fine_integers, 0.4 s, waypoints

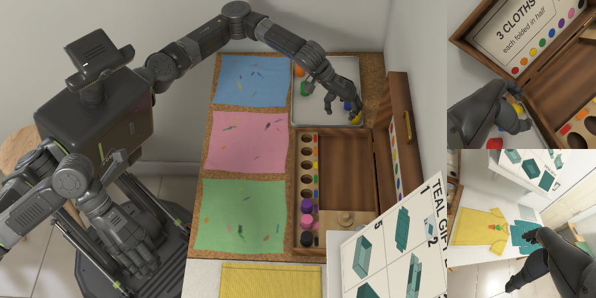R 476 -256 362, 0 0 -100, 100 0 0, 96, tips 15 -12 123, 21 106 124, 4 106 125, -13 107 122, -28 104 102. L 497 536 104, -1 -1 -100, -92 -39 1, 50, tips 15 -15 124, 24 -79 125, 6 -79 125, -10 -40 66, -21 -39 60. Base. Camera 1087 -566 1433, -46 45 -77, 77 64 -8
47623,-25574,36172,-22197,-22198,25,9600,1493,-1202,12307,2112,10563,12425,394,10631,12533,-1255,10666,12163,-2814,10435,10223,49704,53574,10366,26084,-17337,1,4967,1458,-1461,12431,2401,-7908,12523,643,-7947,12490,-974,-4027,6630,-2113,-3872,5984,0,0,0

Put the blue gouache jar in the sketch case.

47634,-25555,36171,-22200,-22195,18,9600,1492,-1200,12307,2112,10562,12425,393,10631,12533,-1256,10666,12164,-2815,10434,10224,46298,64954,8951,26590,-16600,-35,5008,1471,-1474,12432,2399,-7880,12524,640,-7904,12486,-977,-4032,6629,-2089,-3866,5989,-2,-8,-4
